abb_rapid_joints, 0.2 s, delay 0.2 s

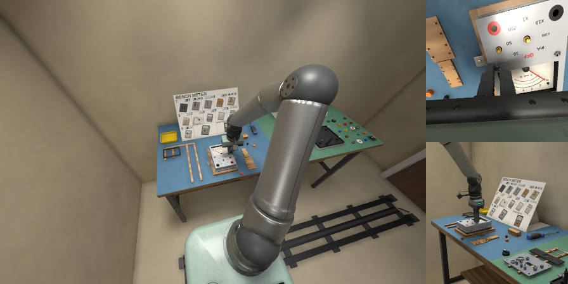R joints 39 32 33 120 -28 36 -158, 466 -87 82, 0 0 -100, 14 99 0, 7. Torso joints 519. Base. Head -14 48. Camera 9 131 728, 64 -16 -75, -24 -97 0
MoveAbsJ [38.8,31.5,32.5,120.0,-28.4,36.0,-158.5], vmax, fine, tool0;
g_MoveTo 7.4;
Set_torso [518.8];
Set_base [0.0,0.0,0.0];
Set_head [-14.0,48.4];

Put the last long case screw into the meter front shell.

MoveAbsJ [31.2,30.3,23.2,120.1,-21.0,33.4,-128.9], vmax, fine, tool0;
g_MoveTo 0.0;
Set_base [0.0,-0.1,0.0];
